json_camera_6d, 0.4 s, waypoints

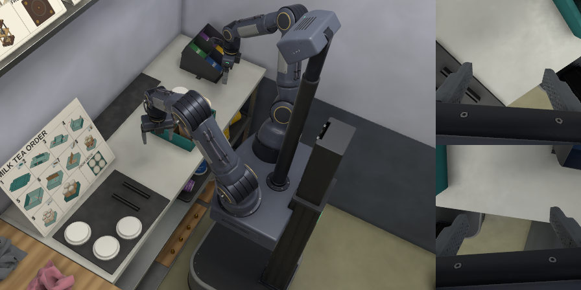R 42 -311 2070, -9 63 77, 23 -74 63, 101. L -228 -25 1815, -9 62 78, 96 -16 24, 87. Base. Camera 1564, 9 -63 -77
{"right": {"position": [0.042, -0.311, 2.070], "rotation": [-0.968, -0.236, 0.081, 0.233, -0.740, 0.630], "gripper": 0.101}, "left": {"position": [-0.228, -0.025, 1.815], "rotation": [-0.273, -0.768, 0.579, 0.958, -0.162, 0.237], "gripper": 0.087}, "base": [0.000, 0.000, 0.000]}

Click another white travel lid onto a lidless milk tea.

{"right": {"position": [0.042, -0.311, 2.070], "rotation": [-0.968, -0.236, 0.081, 0.234, -0.741, 0.629], "gripper": 0.101}, "left": {"position": [-0.270, 0.101, 1.736], "rotation": [-0.274, -0.765, 0.583, 0.958, -0.162, 0.238], "gripper": 0.087}, "base": [0.000, 0.000, 0.000]}
